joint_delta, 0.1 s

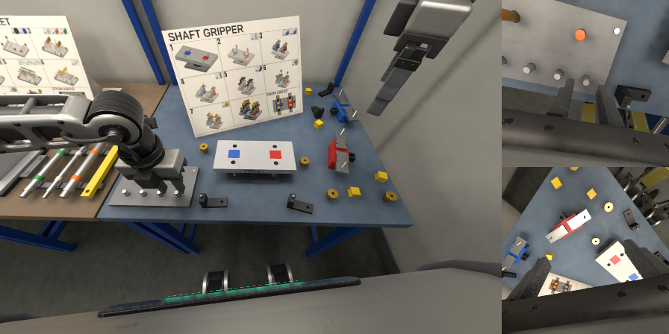R joints 122 62 -98 112 111 -103 1, 375 -270 261, 0 0 -100, -77 64 0, 110. L joints 91 50 -103 128 -97 80 -108, 333 164 57, 0 0 -100, -12 -99 0, 34. Torso joints 384. Base. Head -6 54. Camera 112 -7 427, 58 -6 -81, -10 -100 0

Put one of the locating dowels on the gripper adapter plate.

L487495493494484491502500 B500500500 E500499
